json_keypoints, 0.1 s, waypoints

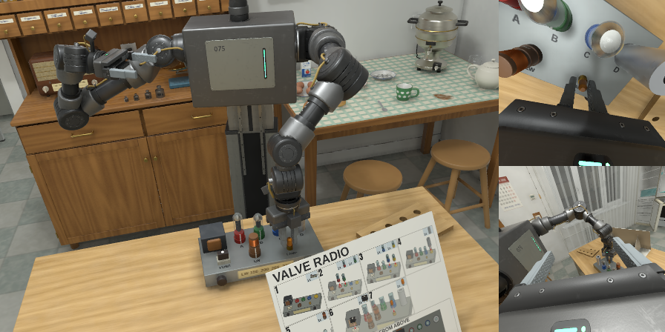R 335 -255 523, 22 97 -7, 97 -22 -2, 110. L 569 134 80, 0 0 -100, -46 89 0, 22. Base. Camera 1503 130 912, -85 -8 -53, -5 100 -7
{"right": {"points": [308.8, -372.2, 531.5, 271.9, -241.0, 524.6, 398.6, -269.9, 521.6]}, "left": {"points": [568.4, 133.6, 199.5, 559.1, 152.4, 79.5, 578.3, 115.0, 79.5]}, "base": [0.0, 0.0, 0.000]}

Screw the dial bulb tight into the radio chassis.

{"right": {"points": [309.4, -371.5, 531.9, 272.5, -240.3, 525.1, 399.2, -269.2, 522.0]}, "left": {"points": [568.5, 134.6, 199.3, 555.6, 151.3, 79.3, 581.7, 118.3, 79.3]}, "base": [0.0, 0.1, 0.000]}
